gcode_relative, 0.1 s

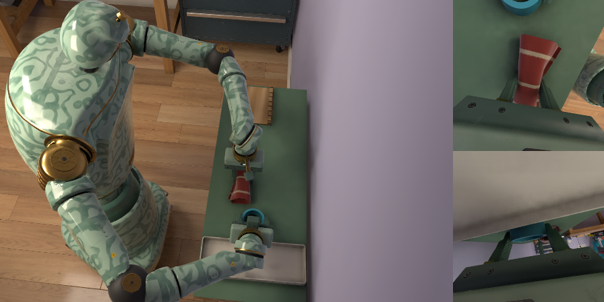R 569 -177 19, 1 76 -65, -100 2 0, 65. L 526 -43 19, 0 -6 -100, -100 -1 0, 41. Base. Camera 555 -717 1133, -7 57 -82, 99 12 0

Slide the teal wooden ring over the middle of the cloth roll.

T1 G91 G1 X-0.3 Y-0.3 Z15.2 A0.0 B0.0 C0.0 S54.9
T2 G91 G1 X-2.4 Y0.6 Z0.3 A0.0 B0.0 C-2.5 S40.8
